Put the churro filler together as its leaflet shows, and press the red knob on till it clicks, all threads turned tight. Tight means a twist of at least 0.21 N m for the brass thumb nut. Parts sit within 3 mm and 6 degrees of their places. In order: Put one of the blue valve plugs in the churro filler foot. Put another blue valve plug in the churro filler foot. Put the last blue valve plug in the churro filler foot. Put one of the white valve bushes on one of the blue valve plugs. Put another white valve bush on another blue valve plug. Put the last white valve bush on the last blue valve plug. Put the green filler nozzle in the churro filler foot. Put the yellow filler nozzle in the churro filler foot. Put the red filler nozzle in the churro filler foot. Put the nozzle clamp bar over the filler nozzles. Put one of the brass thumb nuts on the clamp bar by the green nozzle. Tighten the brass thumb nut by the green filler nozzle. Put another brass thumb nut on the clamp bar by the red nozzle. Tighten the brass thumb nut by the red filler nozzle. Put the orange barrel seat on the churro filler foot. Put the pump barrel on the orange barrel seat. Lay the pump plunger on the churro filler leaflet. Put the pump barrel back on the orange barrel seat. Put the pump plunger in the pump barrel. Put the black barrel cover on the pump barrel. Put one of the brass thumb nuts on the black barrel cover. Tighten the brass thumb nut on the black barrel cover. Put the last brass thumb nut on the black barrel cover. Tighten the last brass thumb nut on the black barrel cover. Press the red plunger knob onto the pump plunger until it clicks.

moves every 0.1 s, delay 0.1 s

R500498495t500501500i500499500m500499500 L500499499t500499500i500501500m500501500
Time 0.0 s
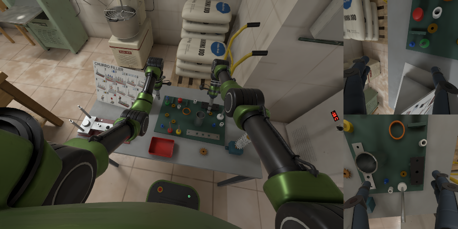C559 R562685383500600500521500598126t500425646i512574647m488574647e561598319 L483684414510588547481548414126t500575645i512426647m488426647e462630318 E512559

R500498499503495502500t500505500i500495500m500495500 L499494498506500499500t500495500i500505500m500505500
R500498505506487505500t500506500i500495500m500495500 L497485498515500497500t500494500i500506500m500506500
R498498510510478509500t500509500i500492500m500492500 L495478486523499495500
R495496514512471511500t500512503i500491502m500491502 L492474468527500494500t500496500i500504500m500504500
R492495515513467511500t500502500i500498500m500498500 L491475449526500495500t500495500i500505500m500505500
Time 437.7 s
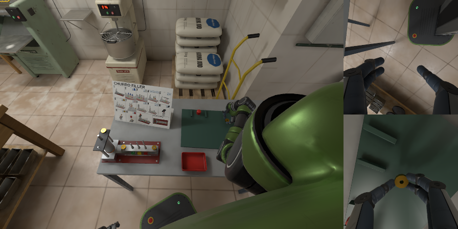C554 R599712390501600494544494410021t500481645i512519646m488517646e564647304 L440709232489596525538527411070t500544645i512457647m488457647e471628156 E472554

R423471471499483500500
R422472471500482500500
R422472471500481500500
R421473471500480501500
R421473472500479501500
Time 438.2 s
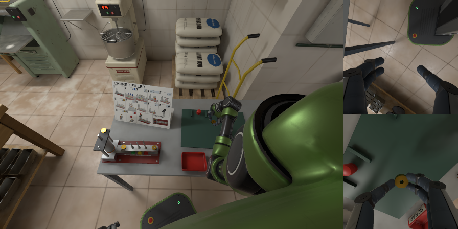C554 R569701380504600494563493423021t500481645i512519646m488517646e551654290 L440709232489596525538527411070t500544645i512457647m488457647e471628156 E472554

R421473472500478501500
R421474472500477500500
R421475472501476500500
R420476472501476501500
R420477472500476501500
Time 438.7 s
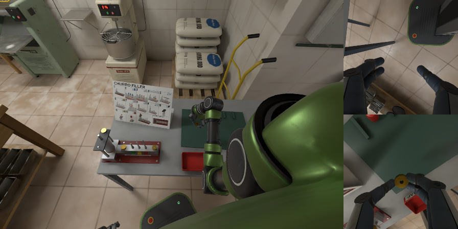C554 R539691370506600497583493445021t500481645i512519646m488517646e545656279 L440709232489596525538527411070t500544645i512457647m488457647e471628156 E472554

R420477472500475501500
R420478472500475501500
R419478473500475501500
R419479473500475501500
R418479473500475501500
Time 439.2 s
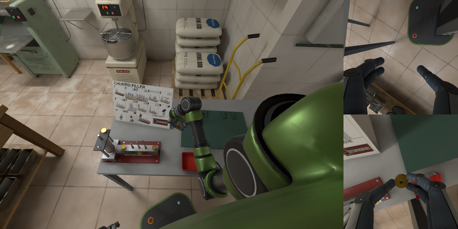C554 R508682359507600499597493475021t500481645i512519646m488517646e542656277 L440709232489596525538527411070t500544645i512457647m488457647e471628156 E472554

R418481472500475501500i500491497m500493498
R418481473500475501500
R418482473499475501500
R418482473499475501500
R417483473499476500500
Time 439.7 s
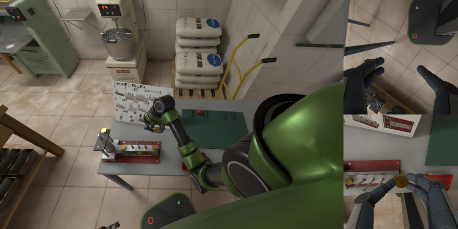C554 R476675349507600502599493508021t500481645i512519646m488518646e534655284 L440709232489596525538527411070t500544645i512457647m488457647e471628156 E472554

R417483473500477500500
R417483473500478500500
R418484473500478501500
R418485473500479501500
R419486473500480501500
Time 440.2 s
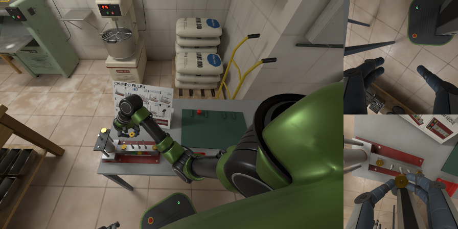C554 R444669339507600504592492538021t500481645i512519646m488518646e518650293 L440709232489596525538527411070t500544645i512457647m488457647e472628156 E472554

R421487473500482501500
R426489474500484501500
R432492477500486501500
R442495480500489501500
R453499484500491502500
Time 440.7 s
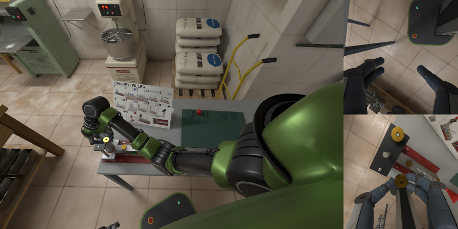C554 R415665330506600505581492558021t500481645i512519646m488518646e497639297 L440709232489596525538527411070t500544645i512457647m488457647e472628156 E472554

R468504488500494502500
R481508492500496502500
R491508496
hold
hold
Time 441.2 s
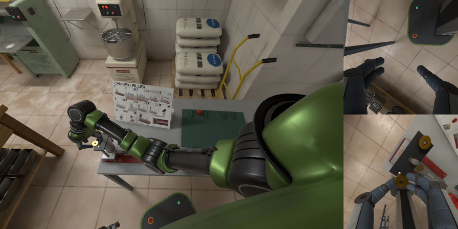C554 R403667326504600505577493564021t500481645i512519646m488518646e489633297 L440709232490596525538527411070t500544645i512457647m488457647e472628156 E472554

hold
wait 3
R503499500
R504499500
hold
hold
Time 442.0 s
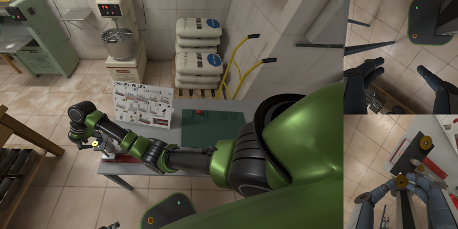C554 R403667326504600505577494564021t500481645i512519646m488518646e489633297 L440709232490596525538527411070t500544645i512457647m488457647e472628156 E472554

hold
hold
R502507499501500500500
R502514499
R502517499501500501500
R501513499501500501500
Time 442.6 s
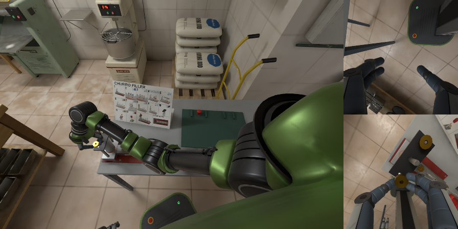C554 R404669327504600506577493564021t500481645i512519646m488518646e490634297 L440709232489596525538527411070t500544645i512457647m488457647e472628156 E472554

R501508499
hold
hold
hold
hold
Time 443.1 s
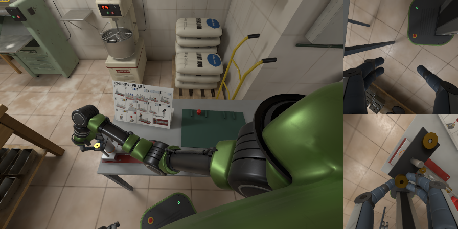C554 R403673326503600507577493564021t500481645i512519646m488518646e491635296 L440709232489596525538527411070t500544645i512457647m488457647e472628156 E472554

hold
R501501499501500500500
R501503499
R501504499t500508498i500490496
R501505500
R501505500
R501505500
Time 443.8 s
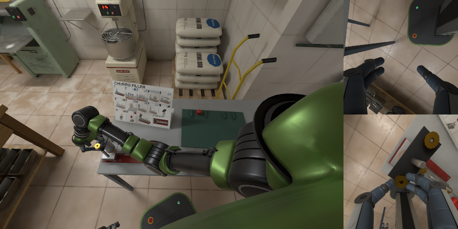C554 R403674326503600507577493564021t500480645i512519646m488517646e491635296 L440709232489596525538527411070t500544645i512457647m488457647e472628156 E472554

R501504500
hold
hold
hold
R501500500500510500500t500513496i500489496m500491497
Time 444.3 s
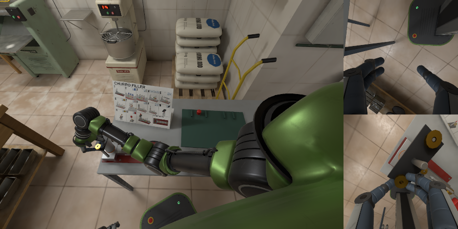C554 R403676326503600507577493564021t500480645i512519646m488517646e491635296 L440709232489596525538527411070t500544645i512457647m488457647e472628157 E472554

R501500500499521501500t500513495
R501500501499530501500m500490497
R501500501499534502500i500488496
R501499501499535502500
R501499501499533502500t500510497i500491497m500493498
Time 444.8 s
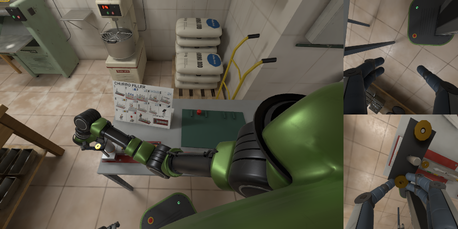C554 R403676327504600505592494538020t500481645i512519646m488517646e493637294 L440709232490596525538527411070t500544645i512457647m488457647e472628157 E472554

R501499501499524502500t500503499i500497499m500498499
Rt500499500i500501500m500501500
R501500500500506501500t500498500i500502500m500502500
Rt500498500i500504500m500503500
Rt500497500i500504500m500504500
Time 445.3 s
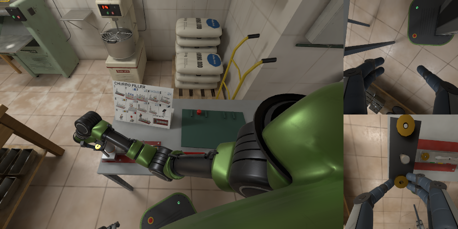C554 R403676327503600503599496513025t500478645i512520646m488519646e495639292 L440709232489596525538527411070t500544645i512457647m488457647e472628157 E472554

Ri500502500m500503500
Ri500501500m500504500
R503498500t500499500i500501500
R508497501499500499500t500499500
R513495504498500499500i500502500
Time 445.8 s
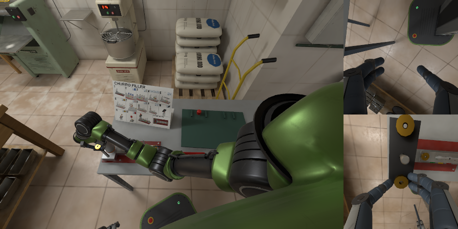C554 R403676327504600503599496512032t500475645i512523646m488524646e495639292 L440709232489596525538527411070t500544645i512457647m488457647e472628156 E472554

R513496509t500499500m500501500
R512497515498500499500i500501501
R513499518
R516499517t500506499
R520500511t500508499
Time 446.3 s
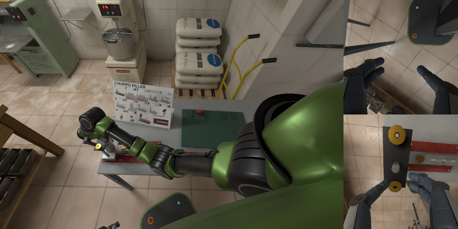C554 R407675331505600501599495513040t500468646i512525647m488525646e497639294 L440709232490596525538527411070t500544645i512457647m488457647e472628157 E472554

R522500503t500509499
R521500492t500508499
R517499483t500506499
R510500476
R502500474
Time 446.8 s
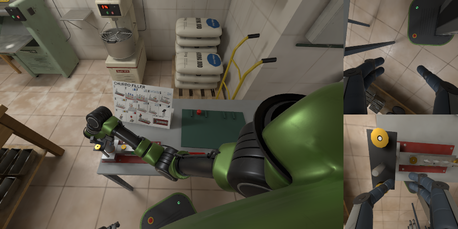C554 R414675330505600500599495512030t500478645i512525647m488525646e501642293 L440709231489596525538527411070t500544645i512457647m488457647e472628156 E472554

R495500477t500499500
R489500482t500496501
R485500490t500495501
R482500498t500494501
R483500508t500492501
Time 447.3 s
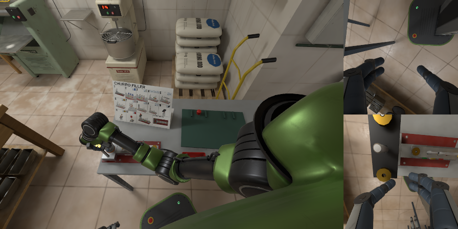C554 R411675323505600500599495513028t500480644i512525647m488525646e501643290 L440709232489596525538527411070t500544645i512457647m488457647e472628157 E472554

R485500517t500491502
R490499525t500490502
R497500531t500493501
R506501528
R514501522t500503500
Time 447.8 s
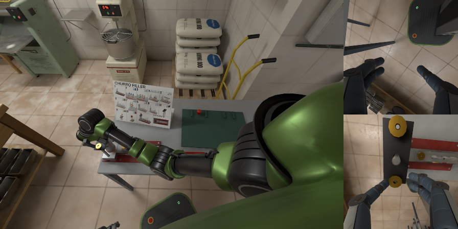C554 R407675329505600500599495513042t500466646i512525647m488525646e497640294 L440709232490596525538527412070t500544645i512457647m488457647e473628157 E472554

R519499512t500506499
R522499503t500508499
R520499491t500507499
R516499483t500507499
R509500476t500505499
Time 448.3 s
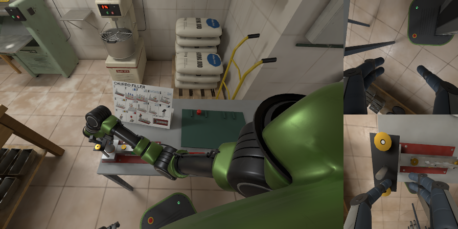C554 R413675332505600501599495512035t500473645i512525647m488525646e500642293 L440709231489596525538527411070t500544645i512457647m488457647e472628156 E472554

R502500474
R495501476
R489500481t500496501
R484500489500500500500t500495502
R482500497t500494502
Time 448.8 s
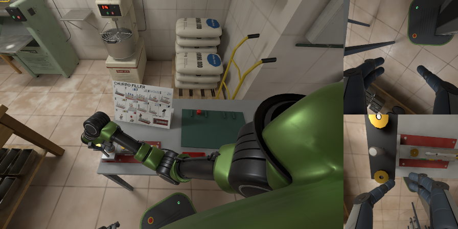C554 R412675324505600500599495512029t500479644i512525647m488525646e501644290 L440709232489596525538527411070t500544645i512457647m488457647e472628157 E472554

R482500508t500493502
R485500518t500491502
R490500525t500491502
R497500530t500493501
R506501528
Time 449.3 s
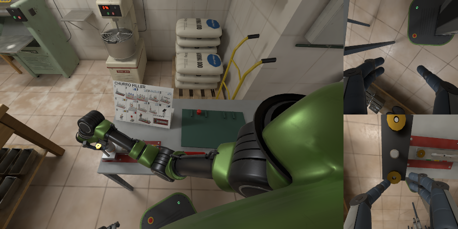C554 R407675327505600500599495513040t500468647i512525647m488525646e497641293 L440709232489596525538528412070t500544645i512457647m488457647e472628158 E472554

R514501522t500504499
R519500512t500506499
R521499502t500508499
R519499491t500507499
R516499483t500507499
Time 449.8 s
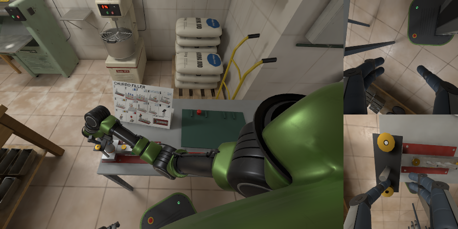C554 R411676332505600501599495512038t500470646i512525647m488525646e499641294 L440709231489596525538527411070t500544645i512457647m488457647e472628156 E472554

R510500476t500505499
R502500474
R495500476
R488500481t500497501
R484500489t500495501
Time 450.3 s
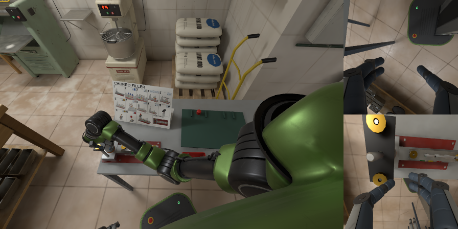C554 R413676325505600501599495512029t500479644i512525647m488525646e502644290 L440709232489596525538527411070t500544645i512457647m488457647e472628157 E472554

R481500497t500494502
R482500508t500493502
R483500516t500491502
R483499517t500491502
R484499516t500493501
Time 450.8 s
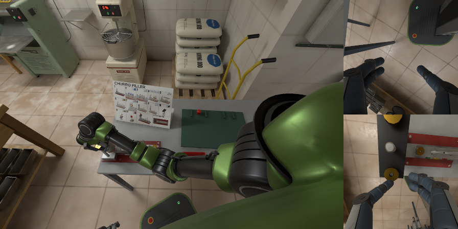C554 R407676325505600500599495513035t500473646i512525647m488525646e498642292 L440709232489596525538528412070t500544645i512457647m488457647e472628158 E472554

R489500509
Rt500501500
Rt500504499
hold
hold
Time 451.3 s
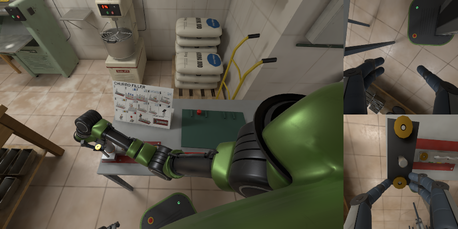C554 R404676327505600500599495512036t500472646i512525647m488525646e494639292 L440709232489596525538527411070t500544645i512457647m488457647e472628156 E472554

hold
Rt500501500
hold
R501500501
hold
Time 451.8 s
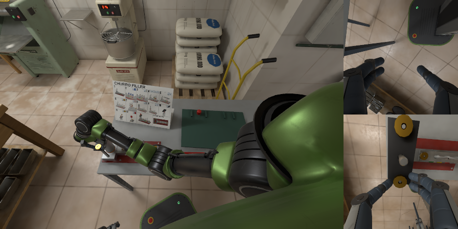C554 R404676327505600500599495512034t500474645i512525647m488525646e494639293 L440709232490596525538527411070t500544645i512457647m488457647e472628156 E472554

hold
hold
R506499501
R511499502
R512499508
R511499514
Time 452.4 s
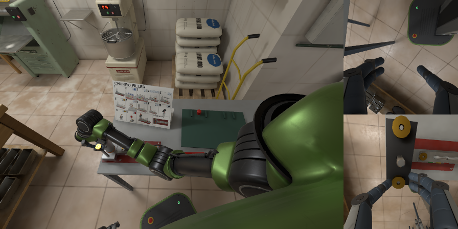C554 R405676328505600501599495512036t500472646i512525647m488525646e495639293 L440709232490596525538527411070t500544645i512457647m488457647e472628156 E472554

R512500517
R516500517t500505499
R520500511t500506499
R522500503t500507499
R521500492t500507499
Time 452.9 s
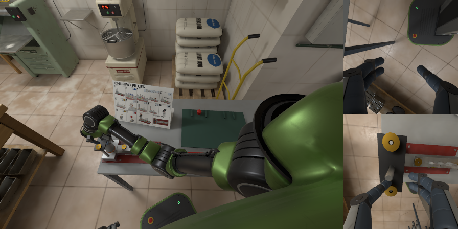C554 R410676333505600501599495512036t500472646i512525647m488525646e498640294 L440709232490596525538527411070t500544645i512457647m488457647e472628156 E472554

R517500483
R510500477
R502500474
R494501476t500498500
R488500481t500496501
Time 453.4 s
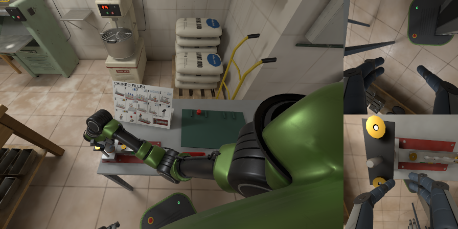C554 R414676327505600501599495512028t500480644i512525647m488525646e502644291 L440709232489596525538527411070t500544645i512457647m488457647e472628156 E472554

R484500489t500494501
R481500497t500492502
R482500508t500490502
R484500518t500488502
R489500525t500487503
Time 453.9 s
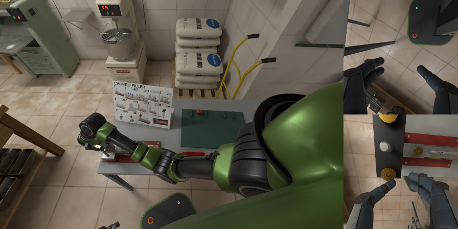C554 R408676324505600500599495513027t500481644i512525647m488525646e498642291 L440709232489596525538528411070t500544645i512457647m488457647e471628157 E472554

R495501532t500488502
R505504529t500496501
R513502522t500501500
R518500512t500504500
R520498502t500506499
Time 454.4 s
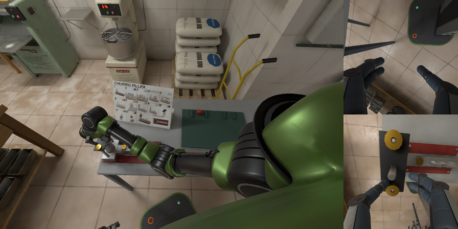C554 R409676332505600500599495512041t500467646i512525647m488525646e497640293 L440709231490596525538527411070t500544645i512457647m488457647e472628155 E472554

R519498491t500506499
R516499483t500505499
R509500477t500505499
R502500473t500502500
R494500474
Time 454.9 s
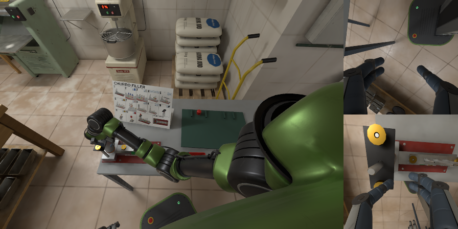C554 R414676329505600501599495512030t500478644i512525647m488525646e502643291 L440709231489596525538527411070t500544645i512457647m488457647e472628156 E472554

R488500479t500496501
R483501488t500494502
R481501497t500493502
R482500509t500491502
R484500518t500489502
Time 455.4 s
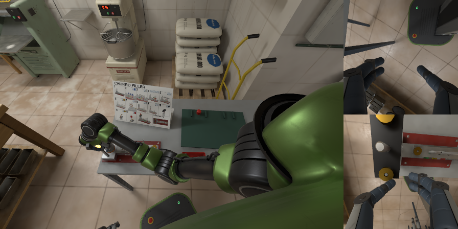C554 R410676324505600500599495512028t500480644i512525647m488525646e500643290 L440709232489596525538527411070t500544645i512457647m488457647e471628157 E472554

R489499525t500488502
R494500531t500492502
R496501527
R495500520t500503500
R492499506t500505499
